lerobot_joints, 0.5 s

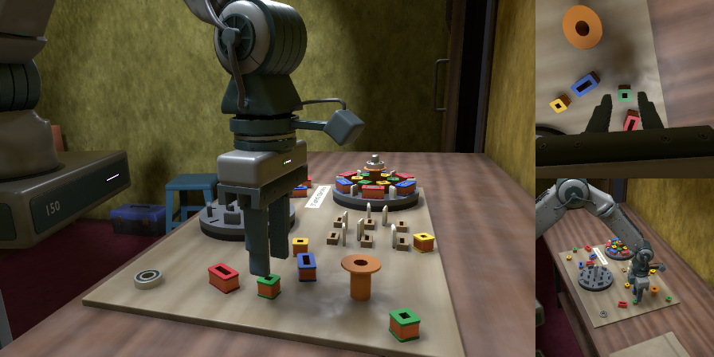R joints 23 41 -4 99 4 40 -6, 536 -231 858, -1 0 -100, -40 -92 0, 35. Torso joints 517. Camera 579 -613 1042, -10 96 -25, 99 9 -5
{"j1.pos": 22.8, "j2.pos": 41.4, "j3.pos": -4.1, "j4.pos": 99.2, "j5.pos": 4.2, "j6.pos": 39.9, "j7.pos": -5.8, "grip.pos": 32, "t1.pos": 516.9}

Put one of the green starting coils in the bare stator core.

{"j1.pos": 22.5, "j2.pos": 43.2, "j3.pos": -4.6, "j4.pos": 99.0, "j5.pos": 5.1, "j6.pos": 38.4, "j7.pos": -3.9, "grip.pos": 32, "t1.pos": 516.8}
